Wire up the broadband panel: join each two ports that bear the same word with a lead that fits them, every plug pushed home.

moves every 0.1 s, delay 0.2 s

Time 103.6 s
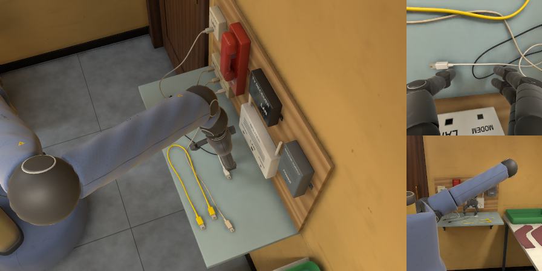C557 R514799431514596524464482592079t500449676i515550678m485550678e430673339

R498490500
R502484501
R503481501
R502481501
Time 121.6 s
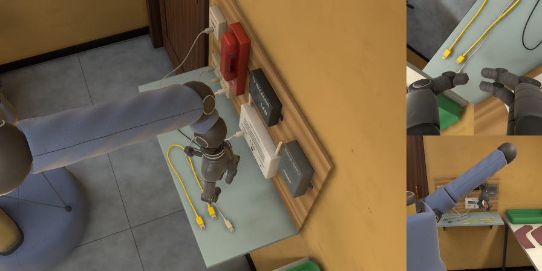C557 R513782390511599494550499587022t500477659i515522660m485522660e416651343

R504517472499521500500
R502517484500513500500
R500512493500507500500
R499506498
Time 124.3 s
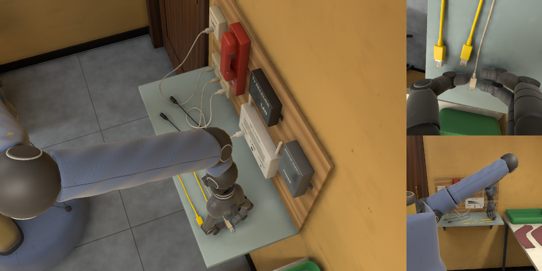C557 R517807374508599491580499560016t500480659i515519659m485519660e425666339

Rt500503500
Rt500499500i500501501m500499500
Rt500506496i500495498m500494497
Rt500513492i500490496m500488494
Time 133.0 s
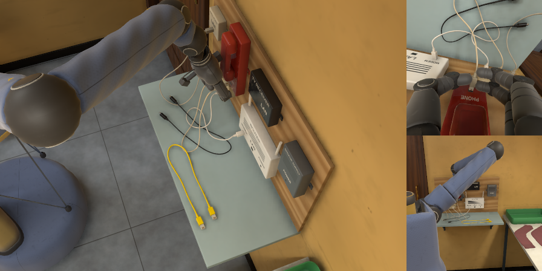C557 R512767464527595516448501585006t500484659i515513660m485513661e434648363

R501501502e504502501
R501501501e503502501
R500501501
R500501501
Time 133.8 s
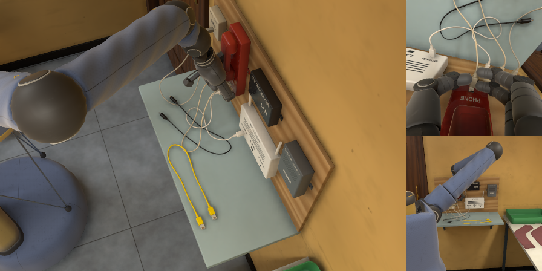C557 R514769465528595516448501585006t500485659i515513660m485513660e436648364

Rm500494498
Rt500505497i500497498
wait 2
R496498499
R493497497
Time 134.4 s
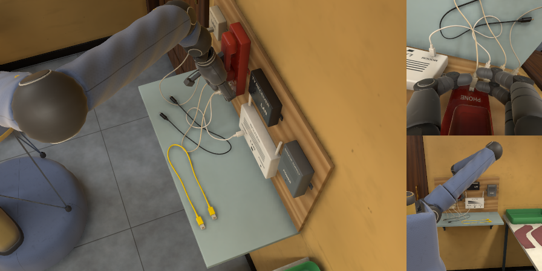C557 R515768466528595516448501585006t500485659i515513660m485513660e436648365

R489496496t500504498i500498499m500495498
R487495496
R489495496
R492495497
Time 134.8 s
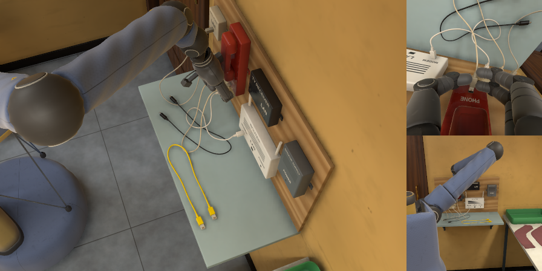C557 R512768465528595516448501585006t500485659i515513659m485513661e435648363

hold
hold
hold
hold
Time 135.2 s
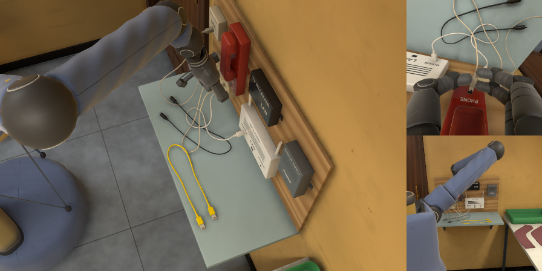C557 R510767464528595516448501585006t500485659i515513659m485513661e433647361

hold
R502498501
R505498502501500500500
R507499503t500503498i500499500
R506500502
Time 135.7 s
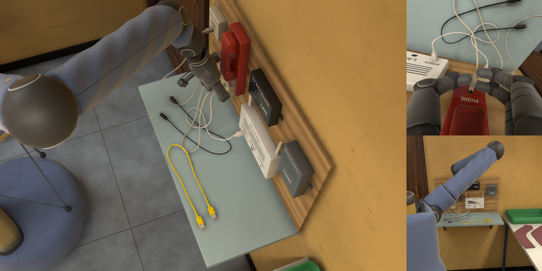C557 R511767464528595516448501585006t500484659i515513659m485513661e433647362

R504500502
R502500502m500496498
R501501502
R500501501
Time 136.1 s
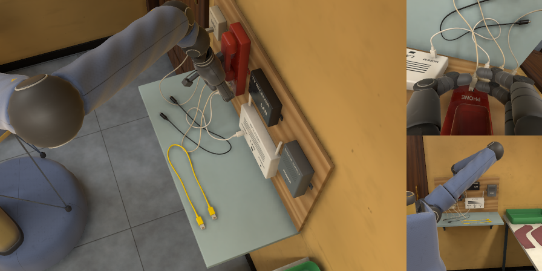C557 R513767465527595517448500585006t500484659i515513660m485513661e435648363

R500501501
R501501501
Rt500504498i500498499
R501499502m500495498
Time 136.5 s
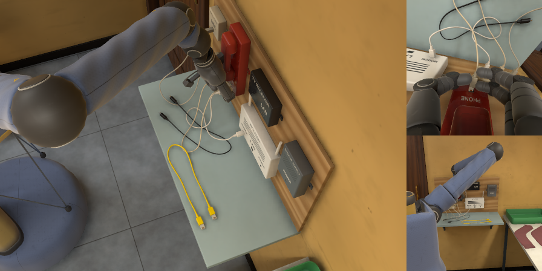C557 R514769465527595517448500585006t500484659i515513660m485513661e436649363

R502498502t500505497i500497498
Ri500496498m500494498
Rt500506497
hold
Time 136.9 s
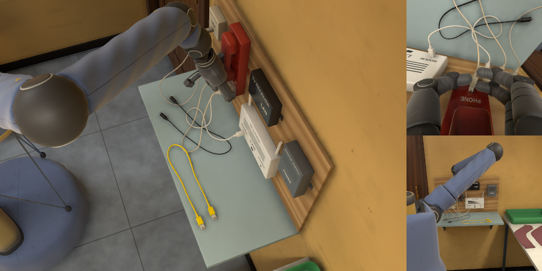C557 R515769466527595517448500585006t500484659i515514660m485513660e436649364

hold
hold
R497498499
R493498498
R489497497
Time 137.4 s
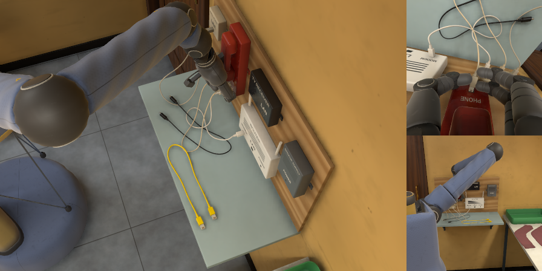C557 R515769466527595517448500585006t500485659i515514660m485513660e437649364

R487496496t500504498i500498499m500496498
R489495496
R493495497e496498498
Rt500503498
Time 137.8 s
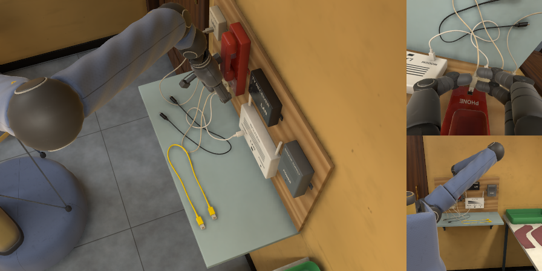C557 R511769465528595517448500585006t500484659i515513660m485513661e434649362

hold
hold
R498498500t500504498
hold
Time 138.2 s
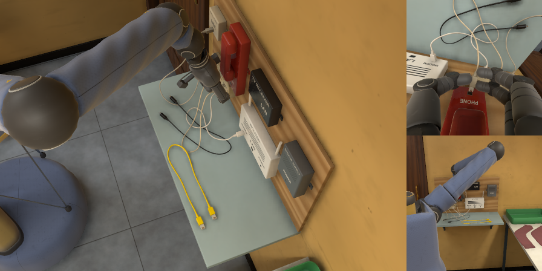C557 R510768464528595517448500585006t500484659i515513660m485513661e433648361

hold
hold
R488500492500503501500
R479502482499507501500
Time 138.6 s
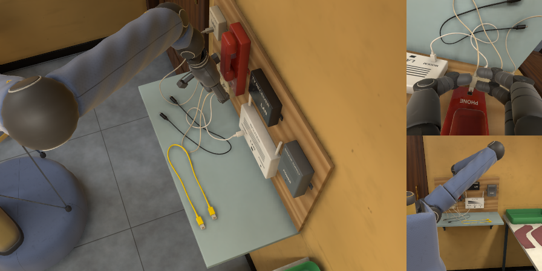C557 R510768464527595517448500585006t500484659i515513660m485513661e433648361

R477507467499513502500
R482512456498518503500e485500484
R491517451498521504500m500495498e489501487
R499518452498523505500t500505497m500495497e494503491
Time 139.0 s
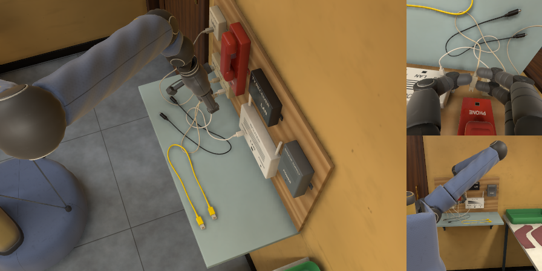C557 R503770454527595512460500592006t500484659i515513660m485513661e428648357

R505519453499524505500i500497498m500494497e499506494
R508519455499524505500
R509519455499524505500t500505498i500498499m500495498
R509521455500524505500i500497499
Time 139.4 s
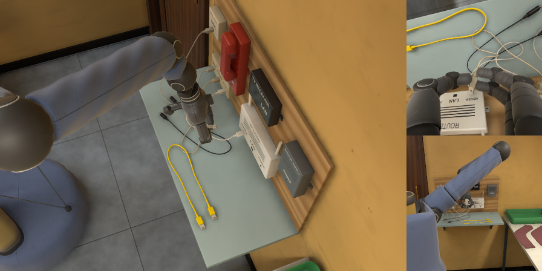C557 R503779434523597503492499600006t500484659i515513660m485513660e424648352

R511523455500524505500
R512526456500522504500t500505497m500494497
R512533460500520504500
R510537466501517503500
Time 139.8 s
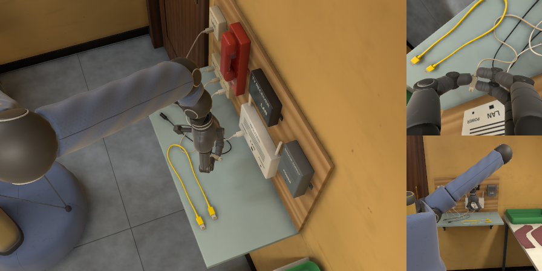C557 R507787417516599497522499597006t500484659i515513660m485513661e425653349

R506531480500510501500m500495497
R501520492e510511501
R498510500i500498499
R498506501t500503498m500496498
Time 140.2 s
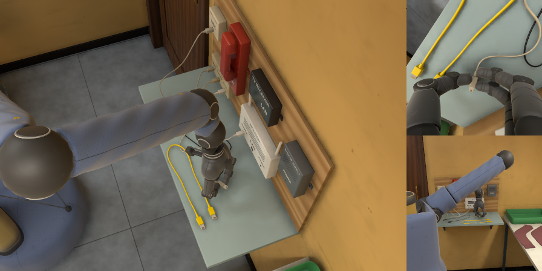C557 R512803403510599495545500589006t500484659i515513660m485513660e429661346

R499504501
R499503500
Rt500504498
R498500500t500505498i500497499m500495498
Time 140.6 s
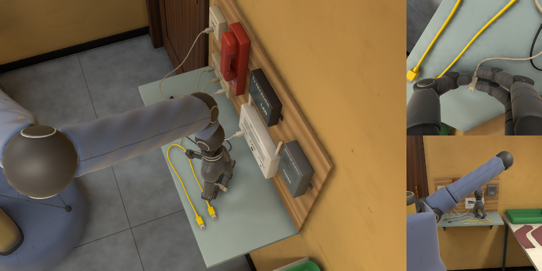C557 R512806403511599494545500589006t500484659i515513660m485513660e431662347

Rt500506497i500496498
Rm500494498
hold
R499499500t500503498i500499499m500497498
Rt500497499i500504500m500504499
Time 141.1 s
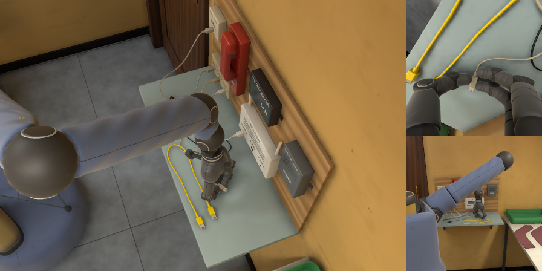C557 R512806403511599494545500589006t500484658i515513660m485513660e431662347

R498498500t500493501i500508501m500508500
Rt500493501i500509501m500509500
Ri500507501
R499498501500501500500t500498500i500505500m500503500
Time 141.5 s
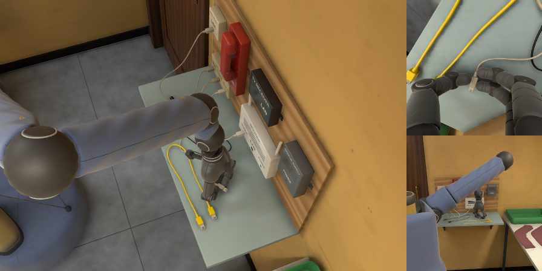C557 R512806403511599494545500589012t500481658i515516659m485516660e431662347

R498498502500506500500
R497499503500511500500i500501500
R497500502500509500500i500499500
R498501501
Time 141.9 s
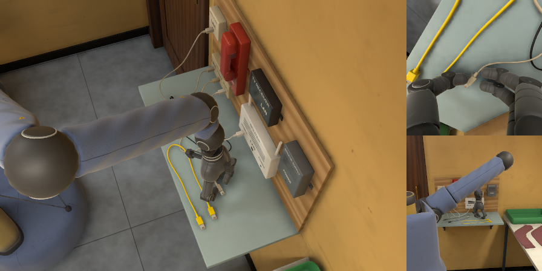C557 R512806403511599494548500588023t500477659i515523660m485522660e432663347

R498501500i500499501
Ri500499501
hold
Ri500499502
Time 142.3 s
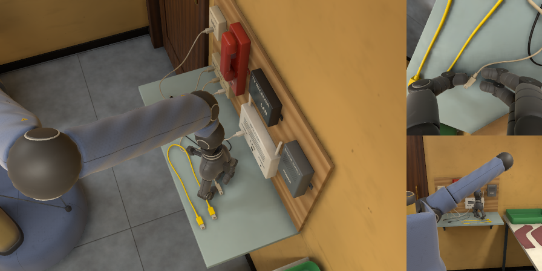C557 R511806404510599493555500584023t500477659i515522659m485522660e432664347

hold
hold
Ri500500502
hold
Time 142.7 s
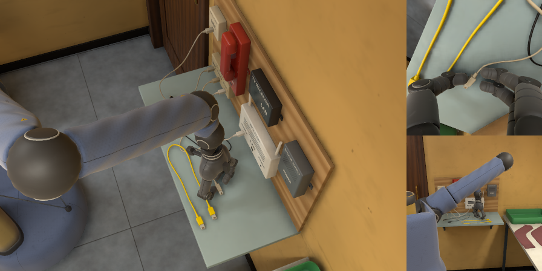C557 R511807404510599493555500584022t500477659i515521659m485522660e432664347

R499499500500506500500
R500498500500514500500i500501503
R500498501500518499500
R500498501500519499500i500502502
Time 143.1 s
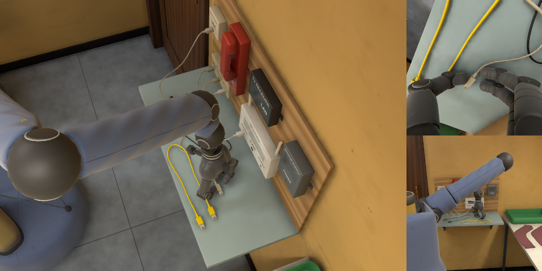C557 R511806404509599493560500580022t500477659i515520660m485522660e432664347

R500499502500519500500
R500499501499519500500
R499501501499512500500i500503501
R498502499500505500500
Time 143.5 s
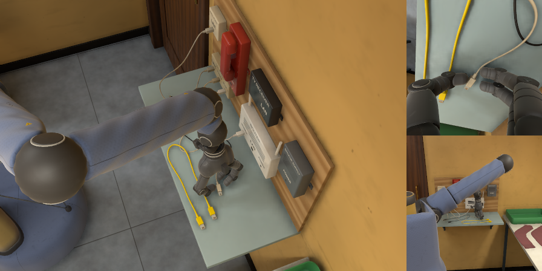C557 R512806404508599491577500564022t500477659i515520661m485522660e434667346

R497502499
Ri500504502
hold
hold
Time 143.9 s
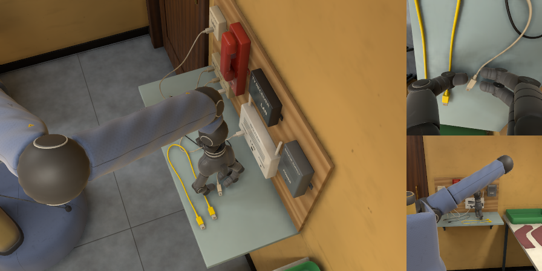C557 R511806404507599490584500554022t500477659i515521660m485522660e435668346

R500499498499504500500
R500497497499507500500
R501498496500506500500
R501499495
hold
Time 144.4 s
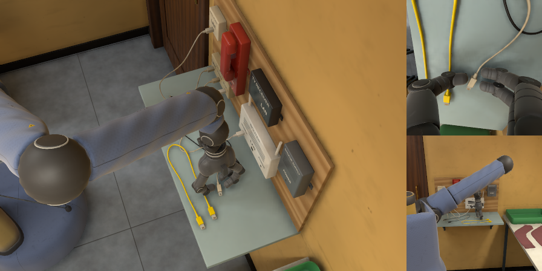C557 R512806403506599489587500550023t500477659i515522660m485522660e436669346

hold
hold
R499500500t500505500i500495500m500495500
R499501500
Rt500505500i500494500m500495500
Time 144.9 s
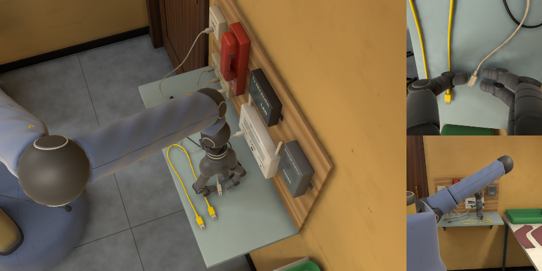C557 R512806402506599490588500548023t500477659i515523661m485522660e435669346

Rt500503500i500495500m500495500
Rt500503500i500495500m500495500
Rt500503500i500496501
Rt500499500i500501501m500500499
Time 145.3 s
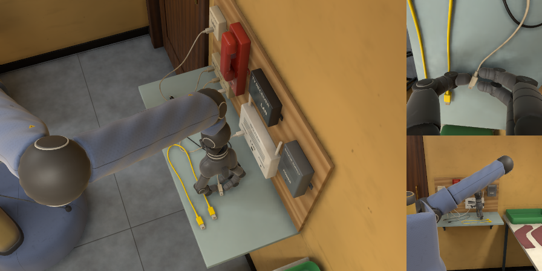C557 R513806402506599490588500548012t500482659i515517659m485516660e435669346

Rt500506496i500495498m500494497
R498497499t500513491i500490495m500489494
R498494500t500516491i500488494m500487494
R499490500t500514492
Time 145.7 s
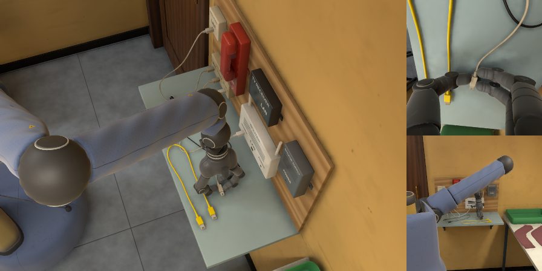C557 R512807402506599490588500548008t500483659i515514659m485514660e436669346

R499487500t500513493i500491496m500489495
R499484500t500511493i500492496m500489495
R498483500t500510494i500493497m500490496
R498486500t500509495i500494498m500491497
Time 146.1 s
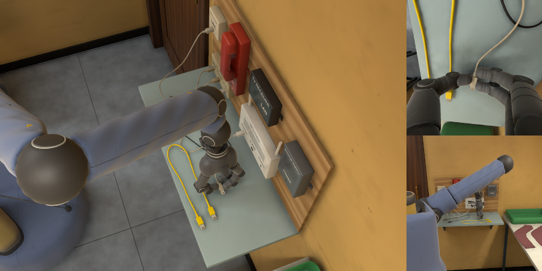C557 R512804402506599490588500548005t500485658i515512659m485513660e434667346

R499490500t500508496m500492497
R499494500i500495498
Rt500507496m500493497
Rt500506496i500496498m500494497
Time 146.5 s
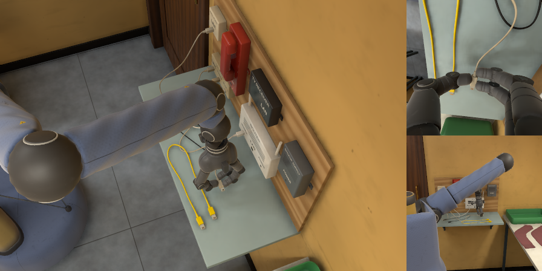C557 R512798402506599490588500548005t500484659i515512660m485513660e433665346

Rt500506497m500494498
R498497501500499500500t500505497i500497499m500495498
R497488506499495500500
R495477512498490499500e498488507
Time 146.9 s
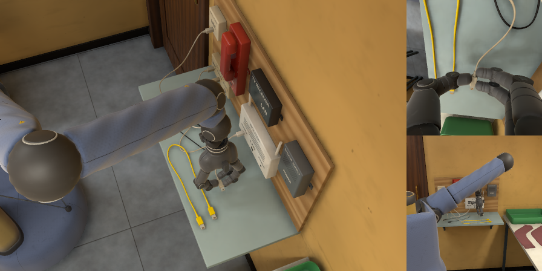C557 R512798402506599490588500548006t500484659i515512660m485513660e432665346

R492471523498484498500e497484509
R490470532498478498500t500505498
R489473535498475498500
R490478534498474497500
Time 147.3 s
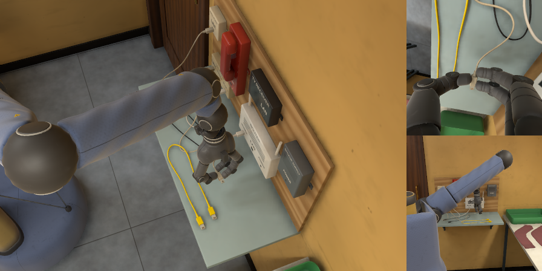C557 R511791407509599488580500560006t500484659i515513660m485513661e431660348

R490480533498473497500
R490482533498473497500i500497499
R491483532499473496500t500504498
R492483531500473496500
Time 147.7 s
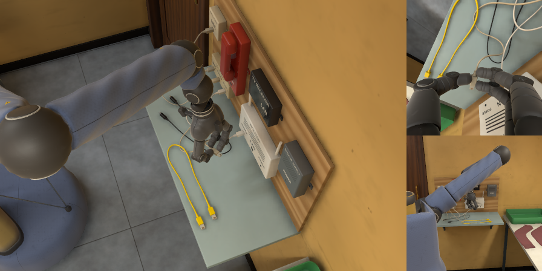C557 R507781422517598490553500585006t500484659i515513660m485513661e430654352

R492483532500473496500e495496499
R492484533500473497500m500496498e497497500
R493485534501473497500e499501498
R495485535501473496500i500498498
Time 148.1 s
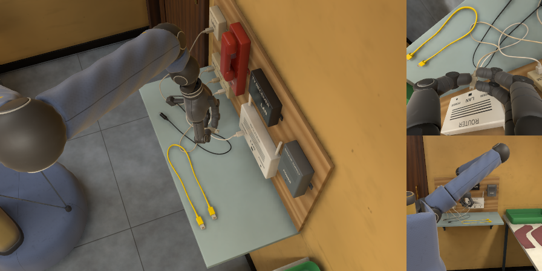C557 R504775435525597497516499599006t500484659i515513660m485513661e428651353

R498485538502473496500
R501486539502475497500
R505489534502481498500
R507493525501487498500t500505497i500497499m500495498
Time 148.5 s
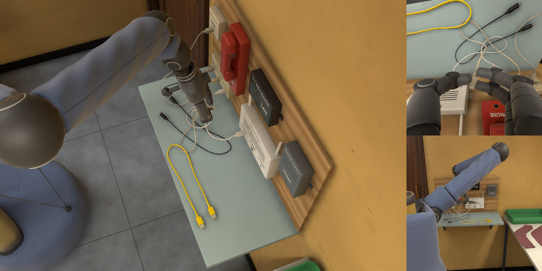C557 R503769451529595508476499597006t500484659i515513660m485513661e428650354

R507496516501491499500
R506498509501494499500
R505499504
R503499502501499499500
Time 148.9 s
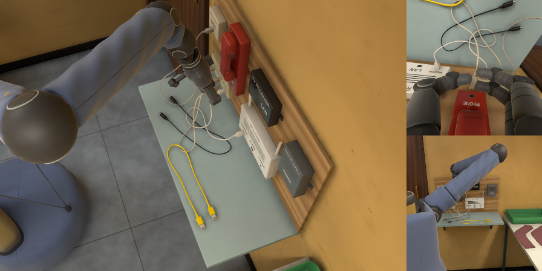C557 R505767462529595515457499590006t500484659i515513660m485513661e433652357

R501498501
R500498501
hold
hold
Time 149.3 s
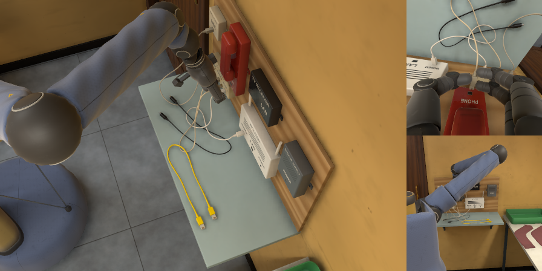C557 R508767464529594517453498588006t500484659i515513660m485513661e434653357

hold
R501497500501498501500
R504496501502497501500
R508497502501497501500
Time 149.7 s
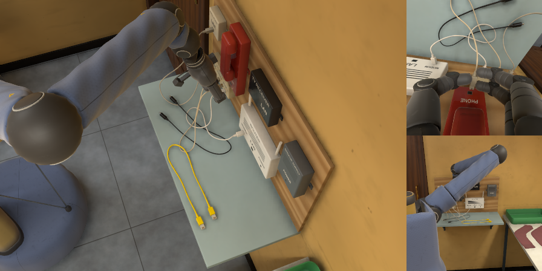C557 R508767464529594517453498588006t500484659i515513660m485513661e434653357

R510498503501499501500
R508498504
R506498503500500500500
R503500502
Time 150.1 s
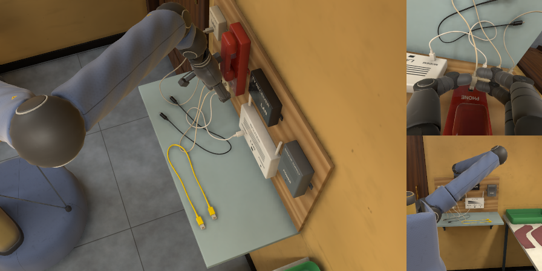C557 R511766465526594520450496587006t500484659i515513660m485513661e435655357

R502501502
R501501502e503502502
R501501501
R501501501
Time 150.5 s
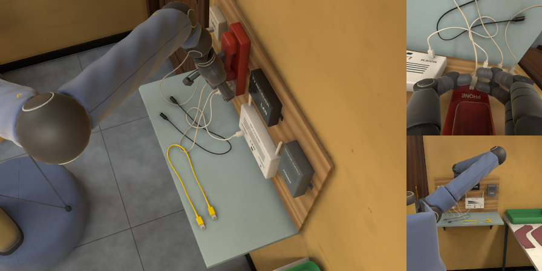C557 R514767466526595520450496586006t500484659i515513660m485513661e437655358

hold
R500500501
hold
R501499500
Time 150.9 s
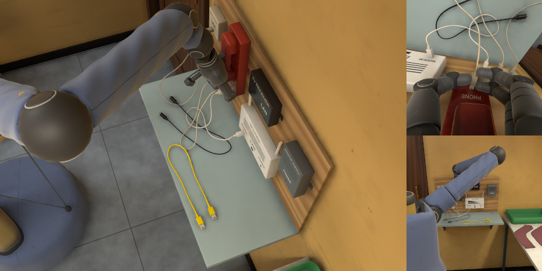C557 R515768466526595520450496587006t500484659i515513660m485513661e437655359

R501498500
hold
hold
hold
